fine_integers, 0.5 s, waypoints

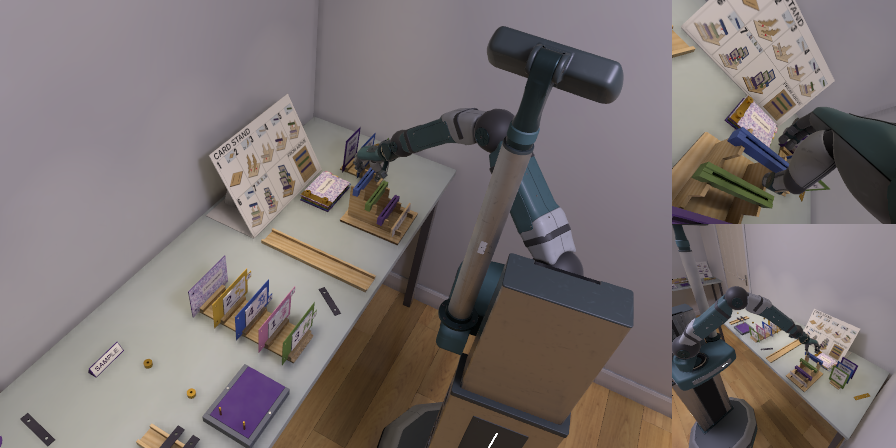R 448 557 173, 25 -3 -97, 31 95 5, 50, tips 15 15 124, 21 80 125, 4 80 125. Base. Camera -913 209 1279, 69 22 -69, 37 -93 7
44827,55678,17269,4680,28519,202,4999,1481,1460,12435,2098,7964,12541,424,7955,12512,0,0,0

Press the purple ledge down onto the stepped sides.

40663,46682,15136,9055,29491,65,5969,1484,963,12423,2094,8450,12524,427,8432,12496,0,0,0
